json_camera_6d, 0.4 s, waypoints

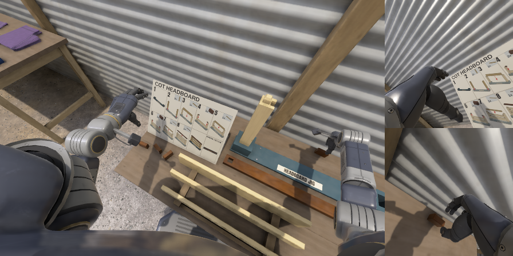R 664 98 749, 21 66 72, 59 -67 44, 40, tips 15 19 124, 23 74 125, 6 75 125, -10 40 66, -21 39 60. L -193 -71 581, 14 0 99, -21 98 3, 96, tips 15 12 123, 21 -106 124, 4 -106 125, -13 -107 122, -28 -104 102. Base. Camera 1449, 0 -55 -83
{"right": {"position": [0.664, 0.098, 0.749], "rotation": [-0.777, -0.334, 0.534, 0.593, -0.672, 0.443], "gripper": 0.040, "thumb": [0.015, 0.019, 0.124], "index": [0.023, 0.074, 0.125], "middle": [0.006, 0.075, 0.125], "ring": [-0.010, 0.040, 0.066], "little": [-0.021, 0.039, 0.060]}, "left": {"position": [-0.193, -0.071, 0.581], "rotation": [0.967, 0.214, -0.136, -0.212, 0.977, 0.032], "gripper": 0.096, "thumb": [0.015, 0.012, 0.123], "index": [0.021, -0.106, 0.124], "middle": [0.004, -0.106, 0.125], "ring": [-0.013, -0.107, 0.122], "little": [-0.028, -0.104, 0.102]}, "base": [0.000, 0.000, 0.000]}

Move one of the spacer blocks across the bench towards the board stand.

{"right": {"position": [0.663, 0.117, 0.776], "rotation": [-0.784, -0.327, 0.528, 0.584, -0.678, 0.447], "gripper": 0.022, "thumb": [0.015, 0.031, 0.124], "index": [0.023, 0.062, 0.125], "middle": [0.006, 0.063, 0.125], "ring": [-0.010, 0.040, 0.066], "little": [-0.020, 0.039, 0.060]}, "left": {"position": [-0.193, -0.071, 0.581], "rotation": [0.967, 0.214, -0.137, -0.212, 0.977, 0.033], "gripper": 0.096, "thumb": [0.015, 0.012, 0.123], "index": [0.021, -0.106, 0.124], "middle": [0.004, -0.106, 0.125], "ring": [-0.013, -0.107, 0.122], "little": [-0.028, -0.104, 0.102]}, "base": [0.000, 0.000, 0.000]}
